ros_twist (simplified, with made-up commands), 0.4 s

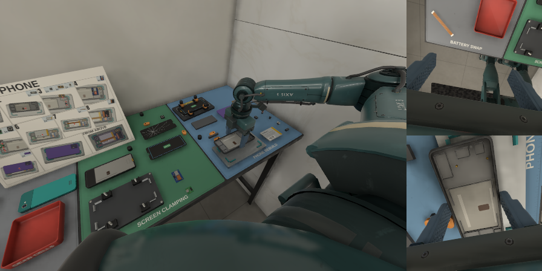R 395 -378 42, 0 -1 -100, -100 0 0, 75. L 355 326 273, 0 0 -100, 0 -100 0, 110. Base. Head -32 45. Camera 98 -43 483, 60 -37 -71, -53 -85 0

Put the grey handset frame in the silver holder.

right_twist: {linear: {x: -0.059, y: -0.012, z: -0.016}, angular: {x: 0.00, y: 0.02, z: 0.00}}
right_gripper: {position: 0.071}
left_twist: {linear: {x: 0.000, y: 0.000, z: 0.000}, angular: {x: 0.00, y: 0.00, z: 0.00}}
left_gripper: {position: 0.110}
cmd_vel: {linear: {x: 0.000, y: 0.000}, angular: {z: 0.000}}
head: {pan: 0.00, tilt: 0.00}
